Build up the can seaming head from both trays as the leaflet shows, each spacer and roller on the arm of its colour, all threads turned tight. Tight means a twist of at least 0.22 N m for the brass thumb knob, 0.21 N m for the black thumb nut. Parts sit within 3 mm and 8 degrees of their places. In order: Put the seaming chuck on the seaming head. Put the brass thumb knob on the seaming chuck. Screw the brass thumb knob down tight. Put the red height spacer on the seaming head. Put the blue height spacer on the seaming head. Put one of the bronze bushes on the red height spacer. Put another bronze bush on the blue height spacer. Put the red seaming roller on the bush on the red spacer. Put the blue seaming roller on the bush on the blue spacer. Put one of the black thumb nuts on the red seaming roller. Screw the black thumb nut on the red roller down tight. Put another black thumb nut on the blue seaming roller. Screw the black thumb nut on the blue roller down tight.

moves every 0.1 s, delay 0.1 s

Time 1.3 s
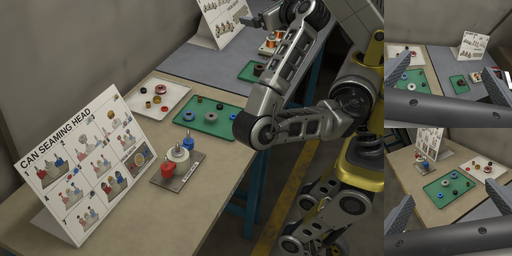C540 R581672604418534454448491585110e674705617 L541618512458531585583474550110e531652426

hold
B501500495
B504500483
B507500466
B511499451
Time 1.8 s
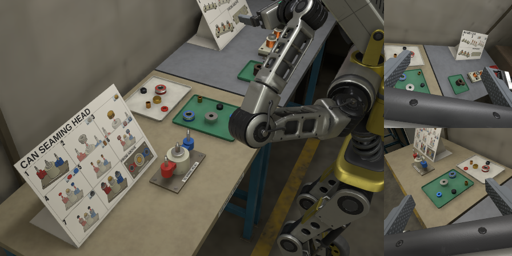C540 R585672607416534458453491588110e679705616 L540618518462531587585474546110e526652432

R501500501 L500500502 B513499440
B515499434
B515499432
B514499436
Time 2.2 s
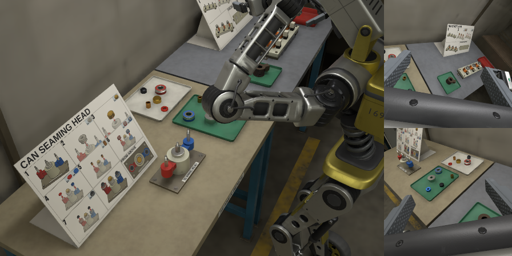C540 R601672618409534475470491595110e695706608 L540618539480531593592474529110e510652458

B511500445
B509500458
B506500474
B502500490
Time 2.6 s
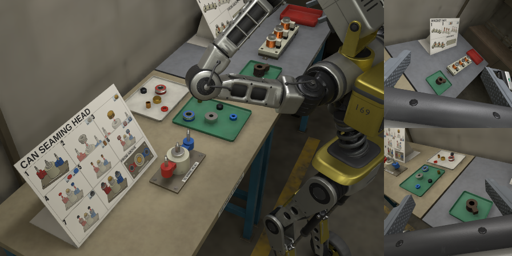C540 R613672624407534487483491598110e705706601 L542618554492531595595474516110e501652477

R499500500 L500500498
R499500499
hold
hold
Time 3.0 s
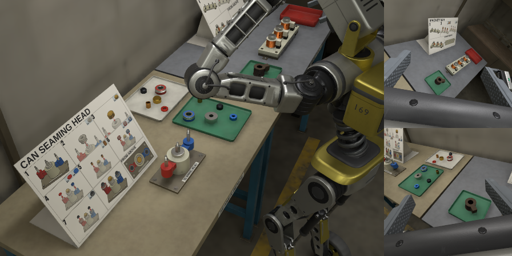C540 R613672623407534487483491598110e705705601 L542618553492531595595474516110e501652477

L500500501
hold
hold
L497512500498500501500
L493525500496501501500
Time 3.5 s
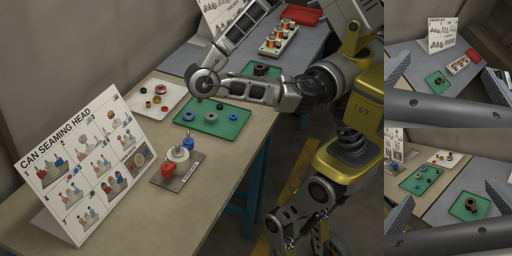C540 R613672623407534487483491598110e705705601 L542619554492531595595474516110e501653476

L489540500494502501500
L486550501493502502500
L485554501492502503500
L485555500492502503495
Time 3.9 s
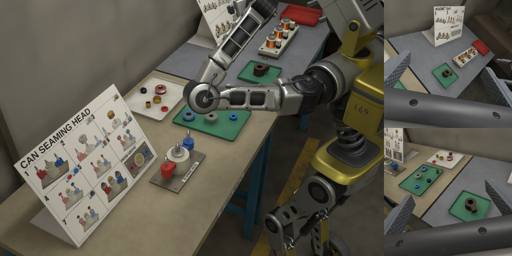C540 R613672623407534487483491598110e705705601 L537637554494539592596479516110e502665465

L485555500492502502500
L485555500492502502494
L485554500492502502500
L485554500492502503493
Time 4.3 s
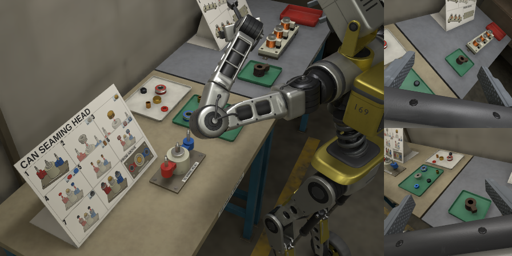C540 R613672623407534487483491598110e705705601 L531661554495550586598484515099e508670448

L485555500491502503500
L484555500491502502493
L484555500492502502500
L484554500492502503493
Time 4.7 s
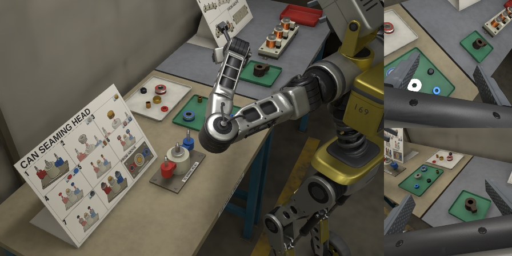C540 R613672623407534487483491598110e705705601 L524685555496560580599490513085e512669442

L485554499492502503500
L485555500492502502500
L485555500492502502500
L485553499491502503500
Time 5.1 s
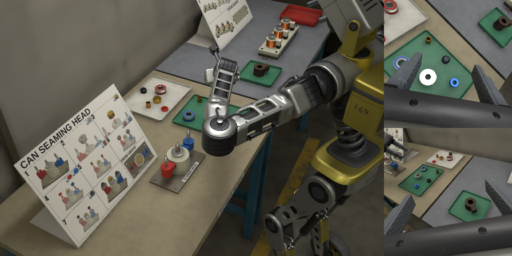C540 R613672623407534487483491598110e705705601 L517709555496569572599495510078e511674444

L487548499492502503500
L489542500494501502500
L492532500495501501500e496508508
L496522499496501501500e497504507
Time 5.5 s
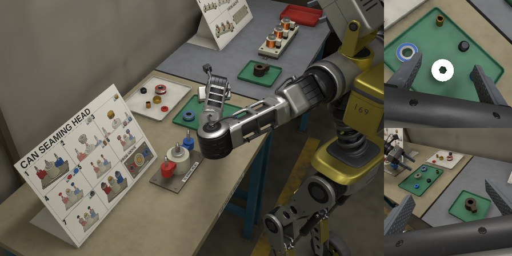C540 R613672623407534487483491598110e705705601 L512730555496576564600499508078e509680448

L498510499e499503504
L500504499e500502501
Le500500501
hold
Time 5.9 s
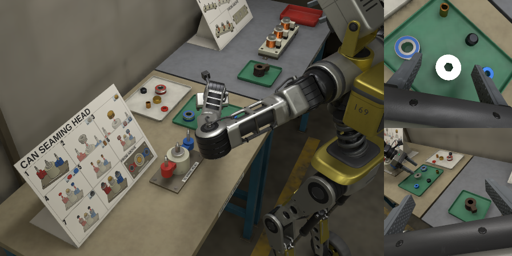C540 R613672623407534487483491598110e705705601 L511734554496578563600500507078e509680449

L500500501
L502503504
L504506506500500500490
L504513506
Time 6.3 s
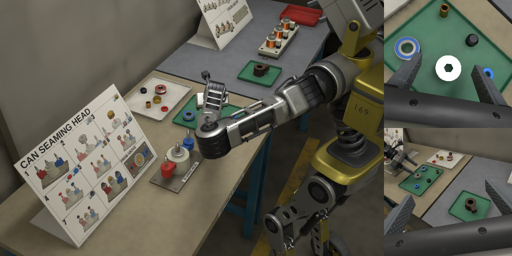C540 R613672623407534487483491598110e705705601 L512734556495578563600500507078e508682450

L503519505500500500493
L502523503
L501522501
L500516499
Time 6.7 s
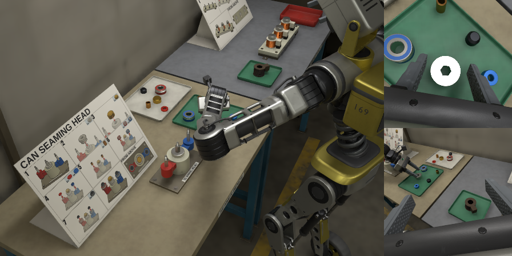C540 R613672623407534487483491598110e705705601 L513743557496578563600500507063e508687452

L500510499
L500506500
hold
hold
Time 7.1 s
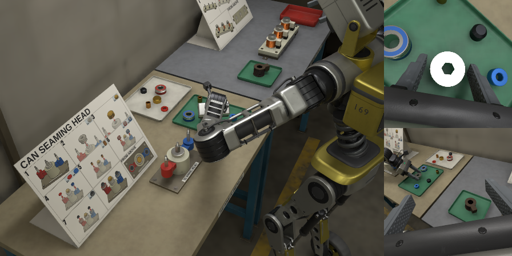C540 R613672623407534487483491598110e705705601 L513747557496578563600500507063e508688453

L500500500500500500460
L500500500500500500460
L500500500500500500460
L500500500500500500490
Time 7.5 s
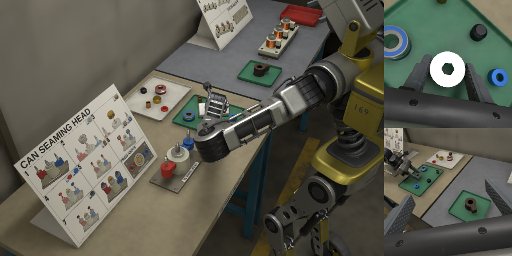C540 R613672623407534487483491598110e705705601 L513747557496578563600500507051e508688453

L500500500500500500490
L500500500500500500490
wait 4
L500488500
L499475499500499500500
L497459496500497501500
L494450489500495500500
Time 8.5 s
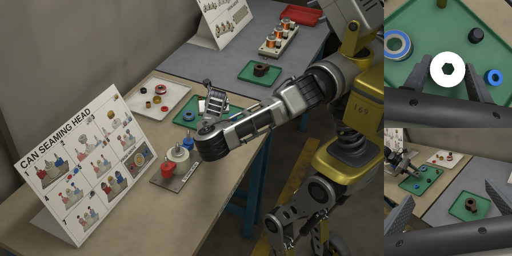C540 R613672624407534487483491598110e705706601 L513740557495578562600500509051e508684451

L489452478501493500500
L484460468501492500500
L480471459500492500500
L477480454500492500500
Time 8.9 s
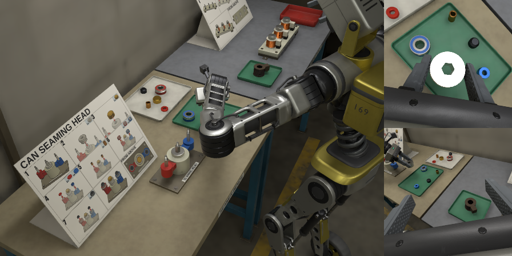C540 R613672623407534487483491598110e705706601 L507721546488578562598500519051e515667438

L476486451501492500500
L476489450500492500500
L476489450500492500500e540470477
L476489450500493500500
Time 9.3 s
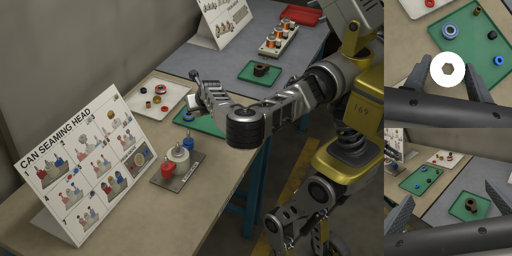C540 R613672623407534487483491598110e705705601 L497716524481578560595500530051e532650425

L475490449500493501500
L476491451500492501500
L479492455500493500500
L483496462500494500500
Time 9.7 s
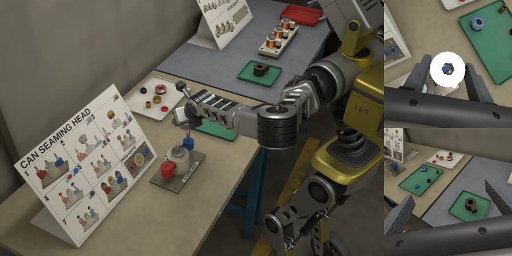C540 R613672623407534487483491598110e705705601 L487712506475577558592500540051e544646420

L488503474
L494509486499499500500
L497507494
hold
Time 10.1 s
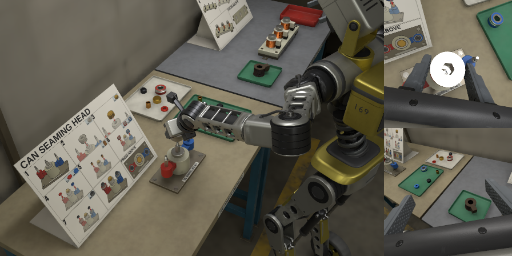C540 R613672623407534487483491598110e705705601 L482713493472578556590500545051e549648417

hold
L501499501
L501500501
L501504501
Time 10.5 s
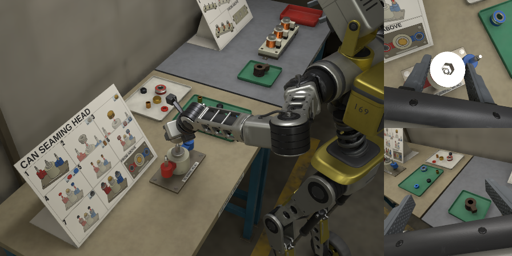C540 R613672623407534487483491598110e705705601 L482714493472578556590500545051e549648417

L502509501
L502512501
L501513500
L501514500
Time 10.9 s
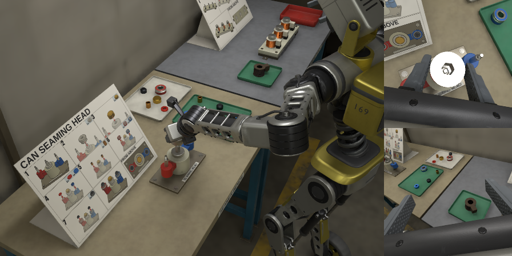C540 R613672623407534487483491598110e705705601 L482717494472578556590500545051e548648417

L501514500
L500514500e496506500
L500514499
L501510500
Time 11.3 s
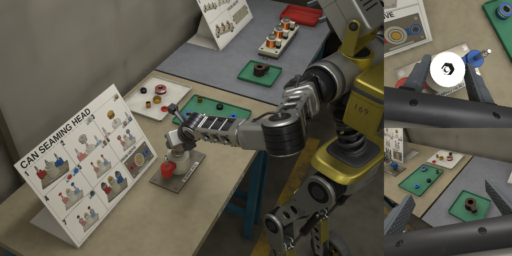C540 R613672623407534487483491598110e705706601 L482724494472578556590500544051e545651418

L501505500
L501502500
hold
hold
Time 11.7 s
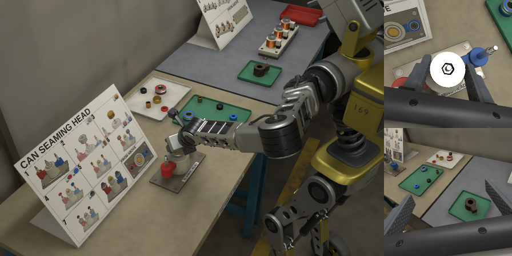C540 R613672623407534487483491598110e705705601 L482727494472578556589500545051e544651418

L500500500500500500510
hold
hold
hold
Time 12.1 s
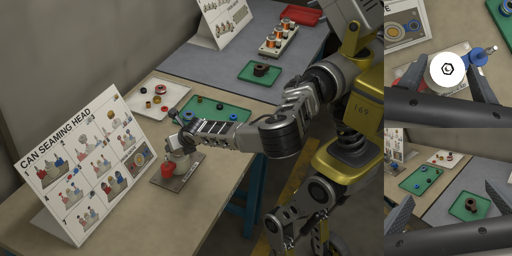C540 R613672623407534487483491598110e705706601 L482727494472578556589500545061e544651418

L500499500
L500496500
L502490497
L504482492
L503478500
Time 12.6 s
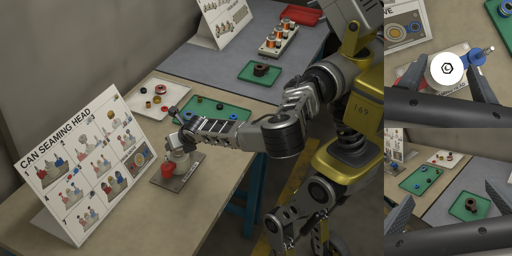C540 R613672623407534487483491598110e705706601 L483722492472578556589500545061e547650417

L498479518501498500500
L492488535501495500500
L488501546501493501500e461491522
L487509552502493501500e454504525
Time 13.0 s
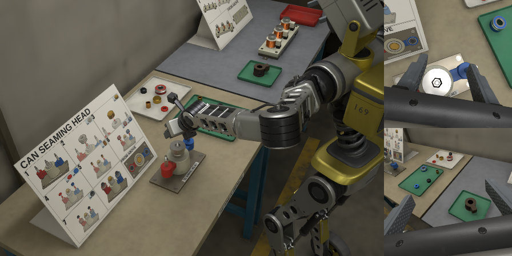C540 R613672624407534487484491598110e705705601 L480718505468577555586501550061e539645423

L486511553503493501500e455521523
L485511552503492501500e457539523
L485510553502492502500
L484510553502492502500
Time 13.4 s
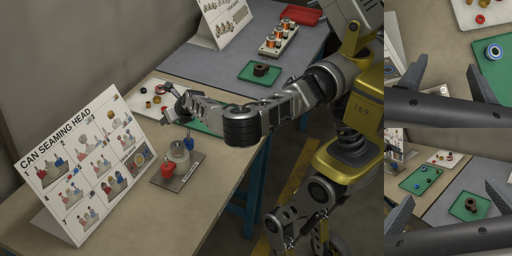C540 R613672623407534487483491598110e705706601 L474722528461575554580500559061e520660433

L484510552502491502500
L484510552502491502500
L485510552501492502500
L485511552501492502500
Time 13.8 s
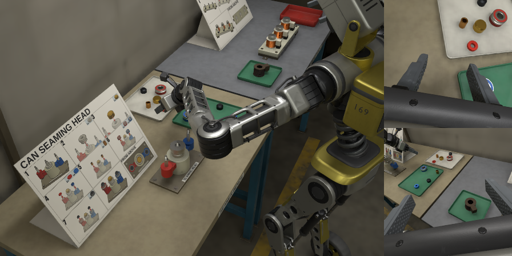C540 R613672623407534487483491598110e705705601 L468727551453572550572499569061e508683452

L485511553501492503500e488534556
L485510553501492503500
L485509552501492503500
L486510549501493502500
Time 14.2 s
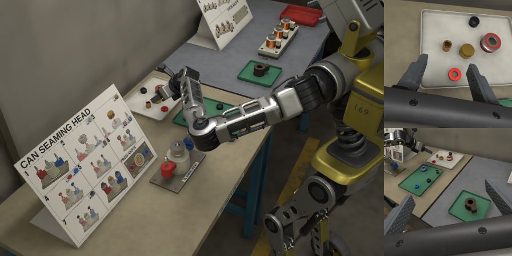C540 R613672623407534487484491598110e705705601 L461731573444570545563500578061e504696477

L488510544501494502500
L491510533501495502500
L494512520500496502500
L496509510
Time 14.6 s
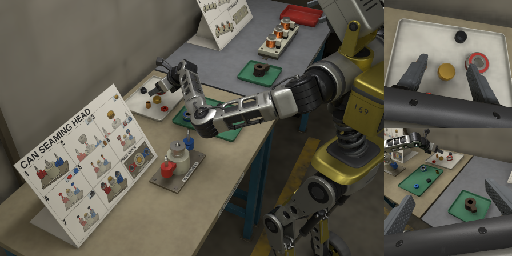C540 R613672624407534487484491598110e705705601 L457736588440568541556500583061e507701495

L498504504500499501500
hold
hold
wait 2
L501510499500500500486
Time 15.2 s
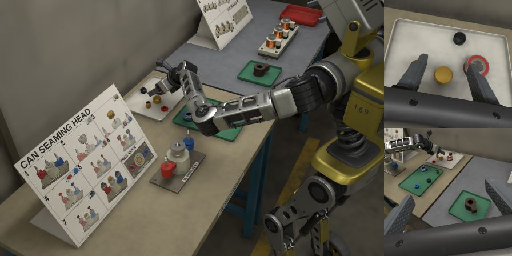C540 R613672623407534487483491598110e705706601 L457737589439568541556500583061e507701496

L501520498
L501524499
L500521500
L500514500
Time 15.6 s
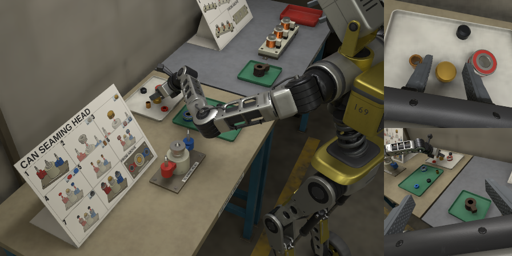C540 R613672623407534487483491598110e705706601 L457745588439568541556500583047e509705496

hold
L500501500
L500500500500500500460
L500500500500500500460
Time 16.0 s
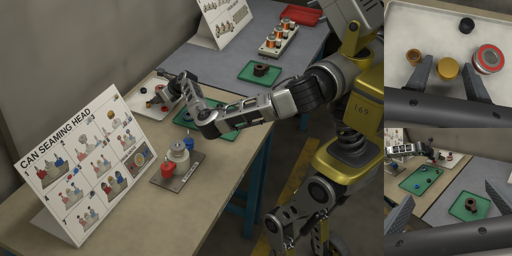C540 R613672623407534487483491598110e705706601 L457748588439568541556500583047e509705496

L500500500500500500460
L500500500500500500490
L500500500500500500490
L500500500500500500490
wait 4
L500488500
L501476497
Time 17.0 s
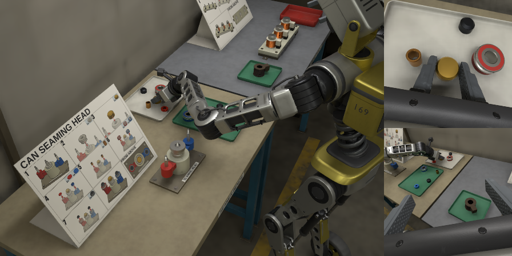C540 R613672623407534487483491598110e705706601 L457748588439568541556500583035e509705496

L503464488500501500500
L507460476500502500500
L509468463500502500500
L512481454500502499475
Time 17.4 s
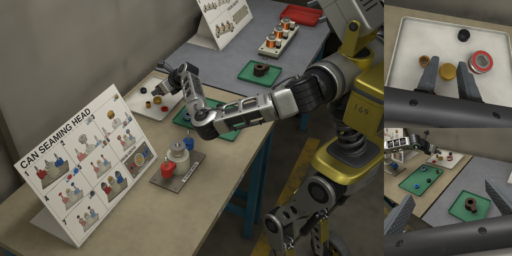C540 R613672623407534487483491598110e705706601 L459732581439567542557500582025e505699484

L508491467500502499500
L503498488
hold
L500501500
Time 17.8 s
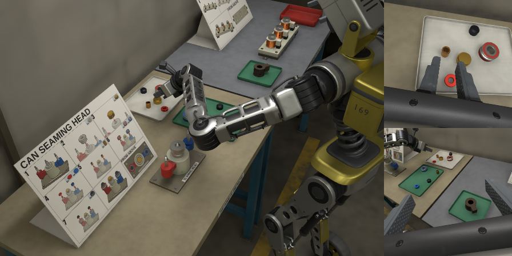C540 R613672623407534487483491598110e705706601 L462729570441568544559500581011e505697475

hold
L500500500500500500524
L497504512500502500500
L492510530500505500540
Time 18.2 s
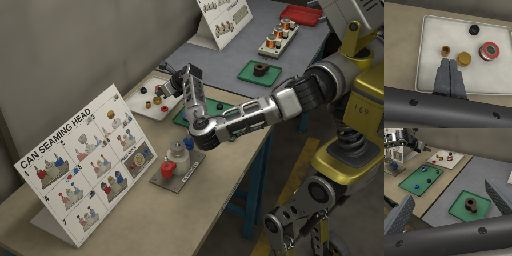C540 R613672623407534487483491598110e705706601 L462729571441568544559500581024e505697476

L490516539500506500536
L491521538500507501500
L495518526500505501500
L498508511
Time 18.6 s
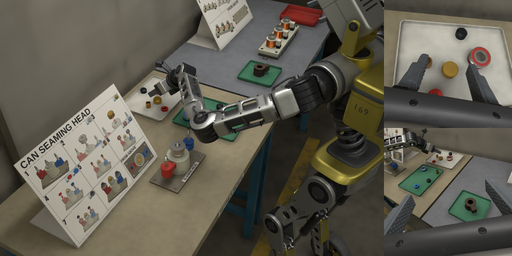C540 R613672624407534487484491598110e705706601 L458737586445568549566500575060e506701490

hold
L500500500500501500500
hold
hold
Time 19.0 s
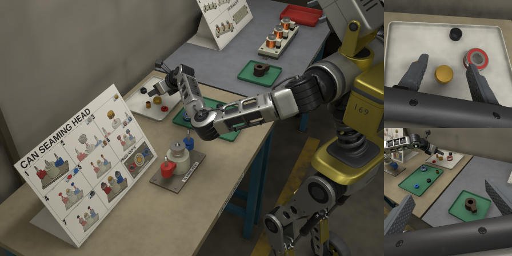C540 R613672623407534487483491598110e705706601 L458737587446568550567500574060e506701490

L500501500500500500487
L500509500
L500519500
L500524500
